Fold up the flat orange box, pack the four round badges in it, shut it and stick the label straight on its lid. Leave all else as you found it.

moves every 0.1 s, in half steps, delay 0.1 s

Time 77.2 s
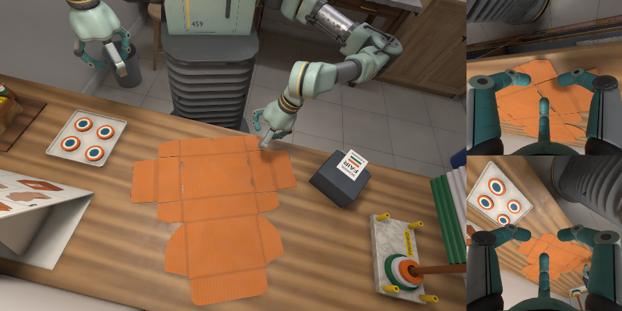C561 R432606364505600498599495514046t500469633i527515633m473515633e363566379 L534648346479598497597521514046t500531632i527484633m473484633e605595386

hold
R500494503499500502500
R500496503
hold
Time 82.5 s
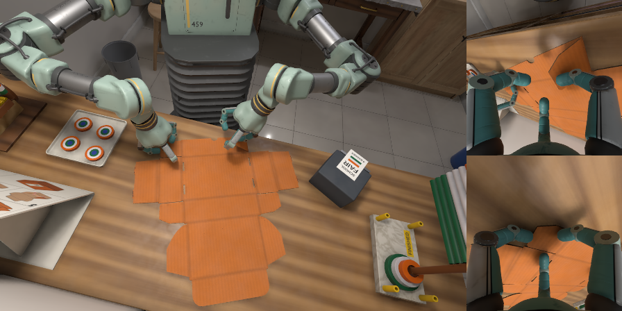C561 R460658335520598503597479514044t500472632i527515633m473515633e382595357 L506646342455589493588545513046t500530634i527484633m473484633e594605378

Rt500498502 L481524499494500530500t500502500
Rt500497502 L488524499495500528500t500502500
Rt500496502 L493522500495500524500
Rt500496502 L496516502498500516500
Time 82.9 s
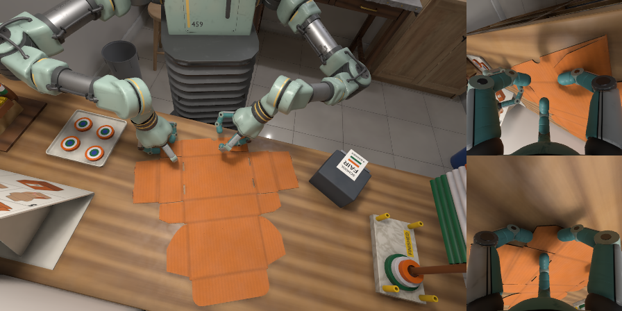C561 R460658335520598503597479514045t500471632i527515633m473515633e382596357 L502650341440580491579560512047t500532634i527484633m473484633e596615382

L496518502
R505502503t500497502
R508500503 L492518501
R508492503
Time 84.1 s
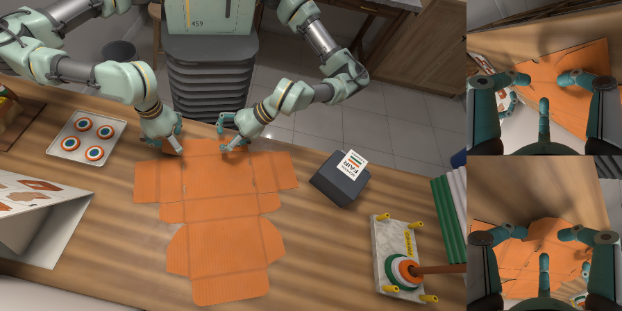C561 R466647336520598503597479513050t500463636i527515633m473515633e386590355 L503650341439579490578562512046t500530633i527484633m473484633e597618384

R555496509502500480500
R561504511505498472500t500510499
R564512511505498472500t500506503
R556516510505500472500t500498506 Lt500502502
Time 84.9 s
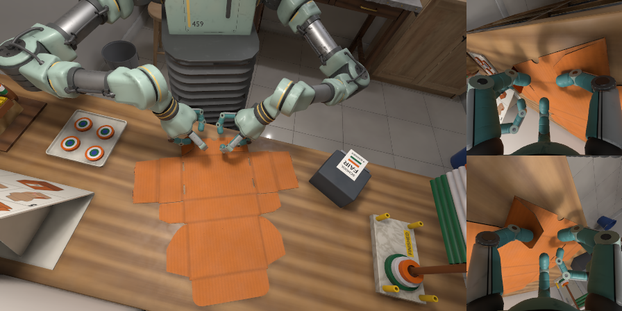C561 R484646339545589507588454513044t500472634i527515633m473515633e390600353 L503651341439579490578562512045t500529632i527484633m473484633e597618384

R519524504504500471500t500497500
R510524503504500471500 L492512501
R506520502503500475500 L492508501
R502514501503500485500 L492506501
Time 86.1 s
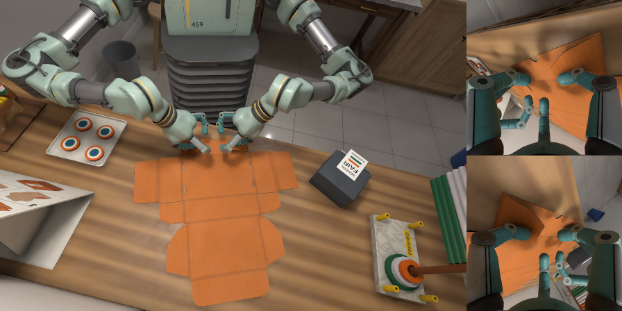C561 R486648338552585507584447512047t500467634i527515633m473515633e388607355 L505648340449585492584552513047t500532635i527484633m473484633e595613381

R459458422494500540500t500501499 L564458437505500462500
R459474405495500531500t500502498 L567472423505500469500t500499499
R460482401496500527500 L568482418504500473500t500499499
R460494401497500522500 L568494418503500478500
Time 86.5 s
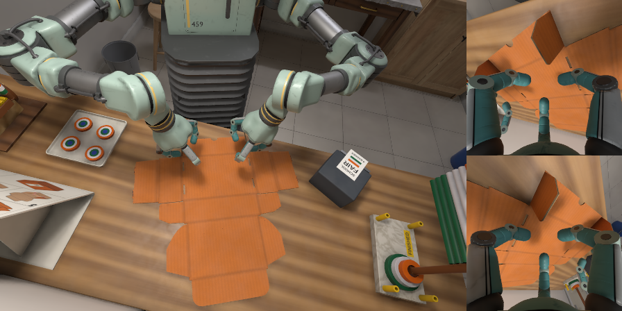C561 R478641323530595504594469513046t500469633i527515633m473515633e395591350 L517641328470595496594530514047t500532634i527484633m473484633e591595374

R460502401497500518500 L568502418502500484500
R459514402 L569514419500500490500
R461522403 L569524419
R459530405 L568530421
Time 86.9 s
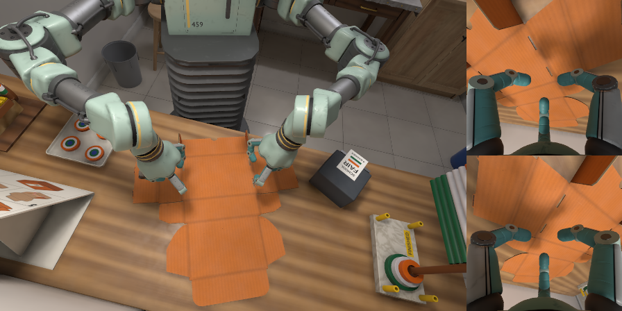C561 R469643302521598504597479514046t500469633i527515633m473515633e404586347 L531643311479598497597521514046t500531633i527484633m473484633e585589370

R462532412 L563530425
R474520440 L542520451
R487508474 L522508479
R497498498
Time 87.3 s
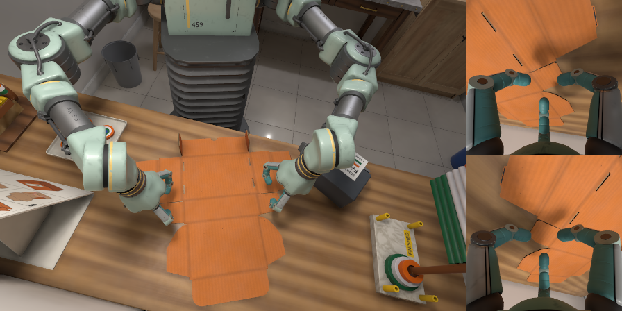C561 R464648290521598504597478514046t500469633i527515633m473515633e409588345 L539648300479598497597521514046t500531633i527484633m473484633e580590368

L501496506
hold
R500500503 L499500502
R504514501 L501514498
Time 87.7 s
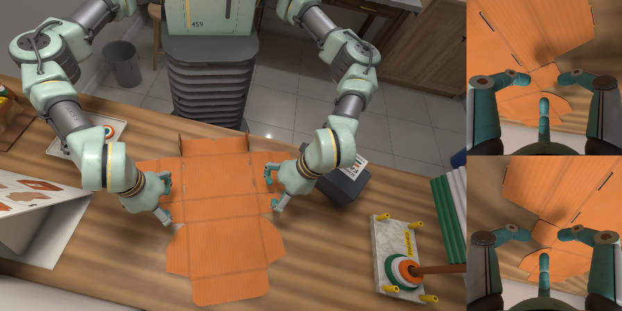C561 R464648290521598503597479514046t500469633i527515633m473515633e409588345 L540648301479598497597521514046t500531633i527484633m473484633e580590368

R507528500 L503528500
R508538499 L506540499
R507540500 L506540499
R506536502 L503534500
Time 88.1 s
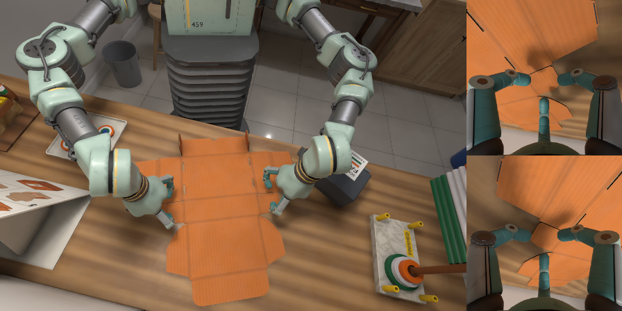C561 R465653289521598503597479514046t500469633i527515633m473515633e411591345 L541653300479598497597521514046t500531633i527484633m473484633e580593367

R505528503 L499528502
R511516505 L490516500
R518504506 L483506500
R518502506t500499501 L476502500
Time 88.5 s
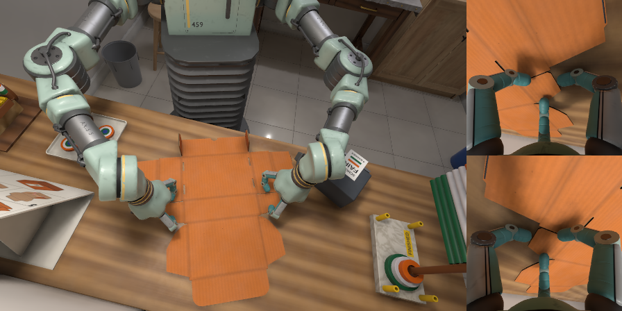C561 R467658289521598503597479514046t500470632i527515633m473515633e412594344 L539658299479598497597521514046t500531632i527484633m473484633e578596367

L478500499
R507502505500500500500 L484490501
R505502503 L487480501
L486468502
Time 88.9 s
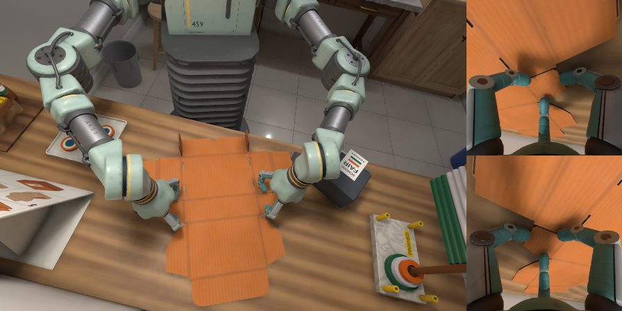C561 R468658289520598503597480513047t500468632i527515633m473515633e413594344 L538657299480598497597520515049t500535634i527484633m473484633e577595366

L482458502500502500500t500495498
Rt500502501 L474454501t500493498
L468456500t500492497
L461462499t500491497
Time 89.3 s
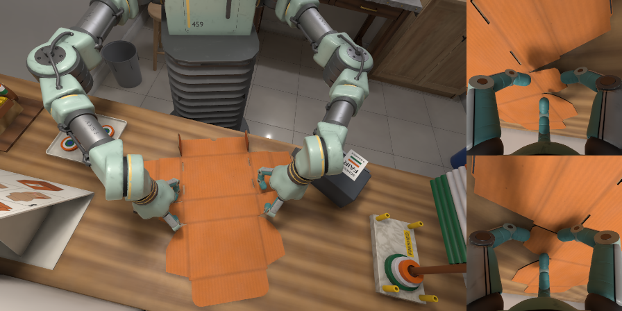C561 R468658289520598503597480513047t500467632i527515633m473515633e413594344 L536650299480598497597520514050t500536634i527484633m473484633e576592366

Rt500503501 L455470498500502503500t500491497
L446484496499502512500t500491498
L440496494498500520500t500492499
Rt500504500 L440506494498500528500
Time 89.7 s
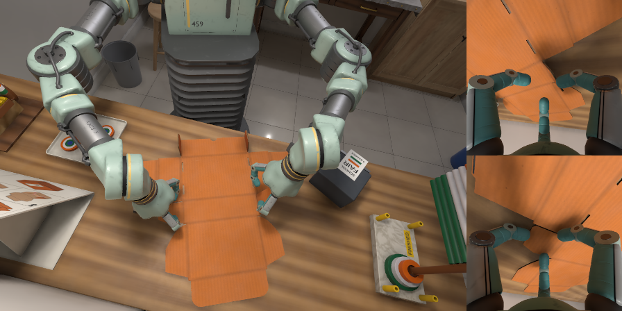C561 R468658289520598502597480513047t500467633i527515633m473515633e414594344 L529644298477597496596523514043t500526628i527484633m473484633e572588364

L445506495498500528500t500503505
L451508497498500528500t500507508
L453500496494500525500t500506504
L460508498495500524500t500505502
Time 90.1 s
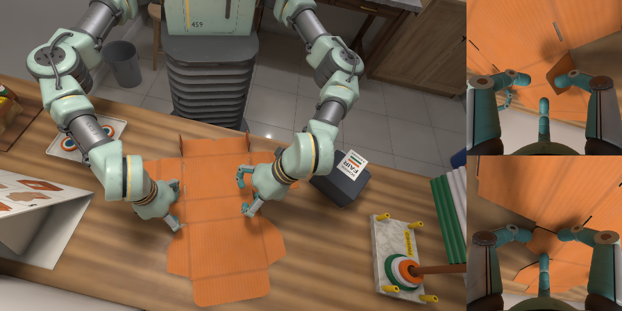C561 R468658289520598503597480513045t500470632i527515633m473515633e414594344 L518645296462592495591539514044t500527633i527484633m473484633e570593363

L467514498495500524500
L474522499496500527500t500502501
Rt500499501 L481524499494500530500
L487522501495500528500
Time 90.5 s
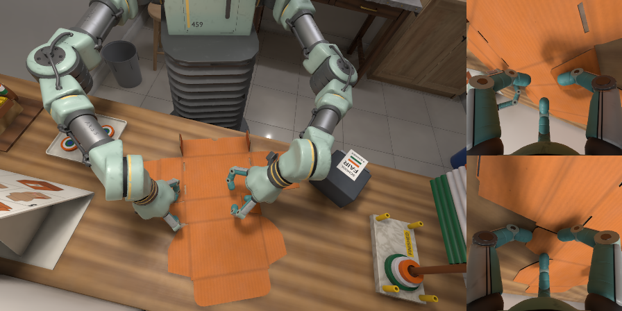C561 R468658289520598503597480513045t500471632i527515633m473515633e414594344 L512648295448585493584553512047t500532634i527484633m473484633e571600364

L493520503495500524500t500501500
Rt500498502 L496516502498500516500
R504502505 L498518503
R508502506
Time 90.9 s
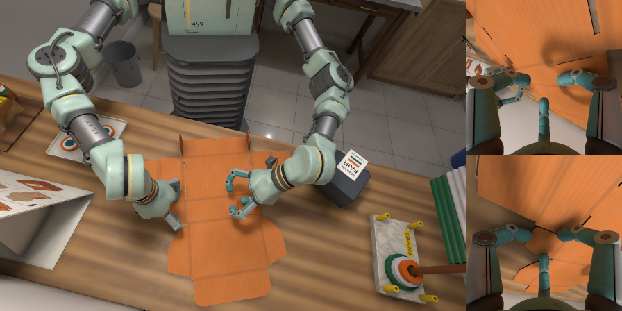C561 R468658289520598502597480514046t500469633i527515633m473515633e414594344 L511650295437577491576563511046t500530633i527484633m473484633e573607366

R511502505t500499501 L493518503t500503502
R511494505
R508482506
R509470504
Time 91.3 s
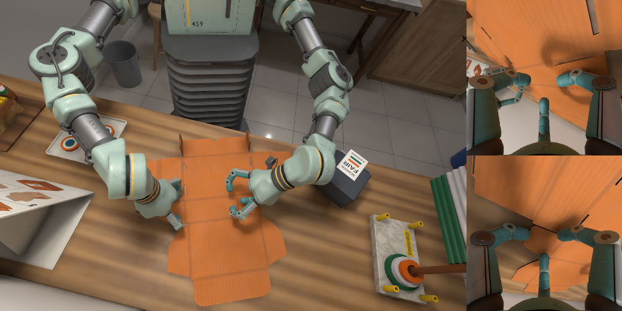C561 R469657289520598503597480514048t500466635i527515633m473515633e415594344 L511650295438578491577563511045t500529632i527484633m473484633e573607366

R514458505t500503499
R521456505t500504499
R527456507t500505499
R534462507t500507499
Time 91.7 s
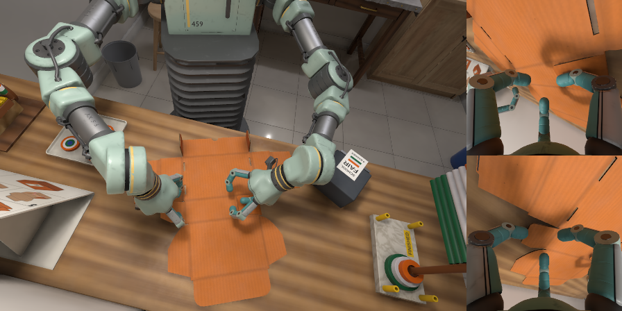C561 R471651290520598503597480513050t500464636i527515633m473515633e415590344 L511650295439578491577562512045t500529632i527484633m473484633e573607366

R543470508
R552484510503498490500t500509498
R561496511503498478500
R565506512505498472500t500509500
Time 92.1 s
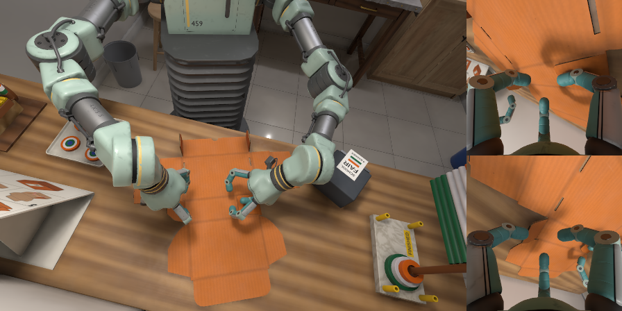C561 R476644290522597502597478513047t500467633i527515633m473515633e418586343 L511650295439578490578562511046t500531633i527484633m473484633e572607366

R565512512505498472500
R555516509505500472500t500496506
R547510509504500473500t500495503
R536510508503500475500t500496501
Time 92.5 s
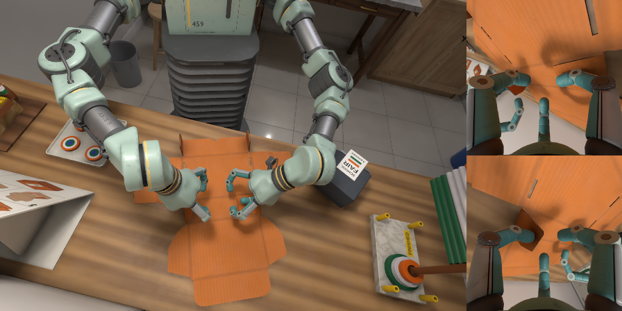C561 R490645292540591506591460513043t500473634i527515633m473515633e420593343 L511651295438578491577562512045t500529632i527484633m473484633e572607366

R533514509503500475500t500497500
R525522506504500473500t500497500
R519524504504500471500 Lt500504502
R512524501504500471500t500498500 L493512503
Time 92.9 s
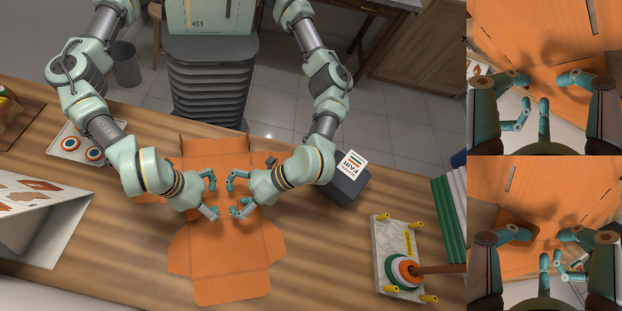C561 R495649293554584508583445512046t500469634i527515633m473515633e419601344 L511650295438578491577562512045t500529632i527484633m473484633e572607366

R506520502503500475500 L495508504t500505502
R502514501503500485500t500499500 L495506504
R500508503
Rt500498501
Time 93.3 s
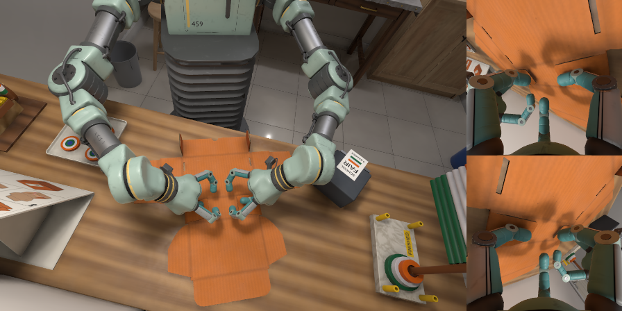C561 R496650293563577509577437511046t500470633i527515633m473515633e417605345 L510650295438578491577563511047t500531633i527484633m473484633e573607366

hold
Rt500497502
R502504504500500500500t500501501i496498500m504498500 L498506503500500500500t500498501i496502500m504502500
R499490502498500516500t500502500i495498500m505498500 L499492504503500485500t500496500i495503500m505503500
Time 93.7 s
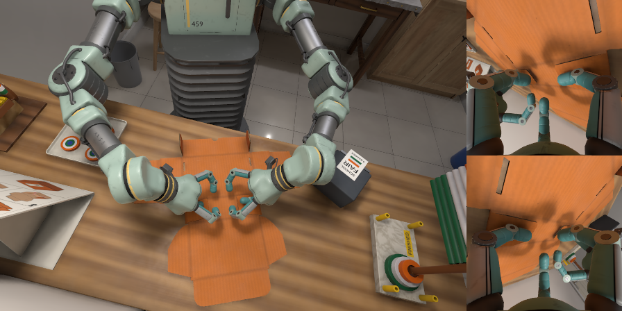C561 R496650293563578509577437510046t500470633i527515633m473515633e417605345 L510650295438578491577563511047t500531633i527484633m473484633e573607366

R492472501496498534500t500503499i495498500m505498500 L507472505506500467500
R478452499494500540500t500507499i495497500m505497500 L520452507506500460500t500494499i495503500m505503500
R463448501492500539500i496497500m504497500 L538448512505500462500t500494500i495503500m505503500
R449472503493500544500i496497500m504497500 L551472519507500456500t500495500i495503500m505503500
